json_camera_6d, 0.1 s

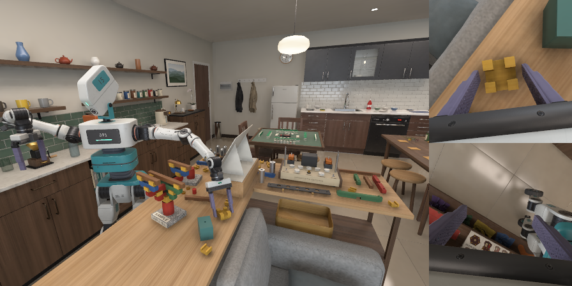R -959 105 1087, 3 96 28, -3 -28 96, 128. L 46 355 1046, 18 98 -11, -92 13 -36, 82. Base. Camera 660, -3 -96 -28
{"right": {"position": [-0.959, 0.105, 1.087], "rotation": [-0.999, 0.037, -0.024, -0.033, -0.277, 0.960], "gripper": 0.128}, "left": {"position": [0.046, 0.355, 1.046], "rotation": [0.338, -0.165, -0.927, -0.925, 0.126, -0.360], "gripper": 0.082}, "base": [0.000, 0.000, 0.000]}

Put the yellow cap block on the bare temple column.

{"right": {"position": [-0.959, 0.105, 1.087], "rotation": [-0.999, 0.037, -0.024, -0.033, -0.277, 0.960], "gripper": 0.128}, "left": {"position": [0.046, 0.355, 1.047], "rotation": [0.338, -0.165, -0.926, -0.924, 0.126, -0.360], "gripper": 0.045}, "base": [0.000, 0.000, 0.000]}
